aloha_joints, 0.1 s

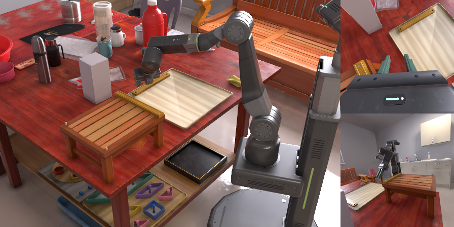R joints 3 27 76 148 -55 61, 626 -75 198, 37 -46 -81, -78 -63 0, 40. Torso joints 295. Base. Camera 22 1509 1201, 24 -79 -57, -96 -28 -1
[0.059, 0.465, 1.332, 2.587, -0.968, 1.068, 0.36, 0.295, 0.000, 0.000, 0.000]

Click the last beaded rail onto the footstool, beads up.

[0.108, 0.534, 1.270, 2.549, -1.025, 1.186, 0.36, 0.295, 0.000, 0.000, 0.000]
